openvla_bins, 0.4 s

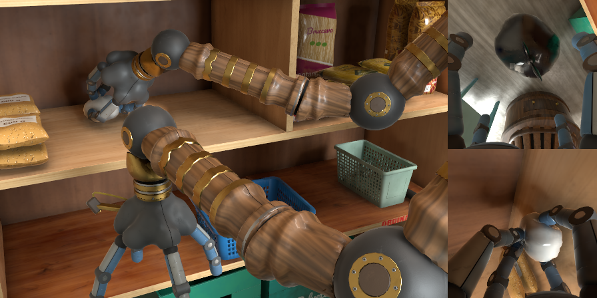R -302 -127 1175, -69 27 67, -15 86 -50, 35, tips 0 -9 177, 49 0 177, -1 46 177, -8 3 177. L -111 236 833, 0 93 38, -49 -33 81, 195, tips 0 110 179, 110 0 179, 0 -110 179, -110 0 179. Camera 691, 0 -93 -37

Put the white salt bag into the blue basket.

158 118 98 133 134 134 26 128 128 128 128 128 128 128 128 128 128 128 128 128 128 128 128 128 128 255 128 128 128 128 128 128 128 128 128 128 128 128
